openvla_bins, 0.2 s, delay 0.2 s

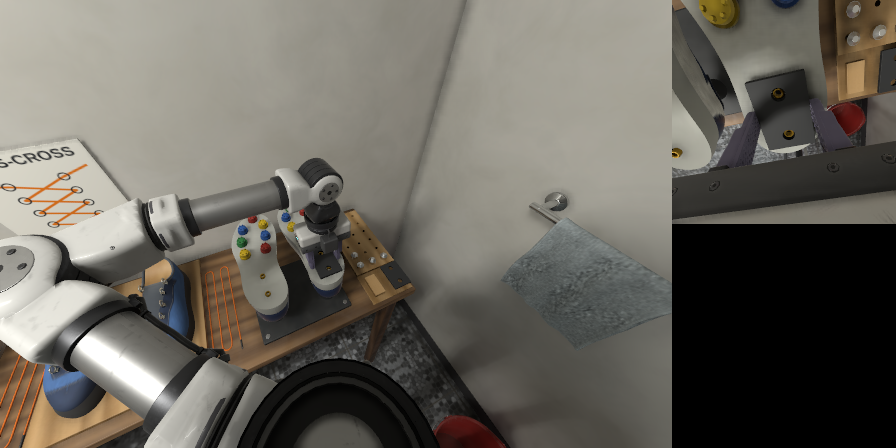R -28 82 577, 0 70 72, 90 -31 29, 55. Base. Camera 641, 0 -70 -72

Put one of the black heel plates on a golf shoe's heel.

128 128 128 128 128 128 162 128 128 128
